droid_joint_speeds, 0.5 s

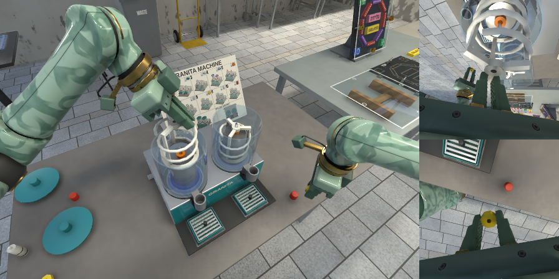R joints 59 60 -67 120 102 -107 -149, 400 -273 171, 1 0 -100, 87 -50 1, 23. L joints 68 27 -44 107 123 -115 17, 463 46 364, 0 -56 -83, 100 1 -1, 8. Torso joints 316. Base. Head 0 49. Camera 153 0 656, 66 0 -75, 0 -100 0

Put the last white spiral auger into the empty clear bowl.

[0.00, 0.00, 0.00, 0.00, 0.00, 0.00, 0.00, 1.00, -0.15, 0.00, 0.01, 0.02, -0.14, 0.06, -0.11, 1.00, 0.000, 0.000, 0.000, 0.000, 0.00, 0.00]
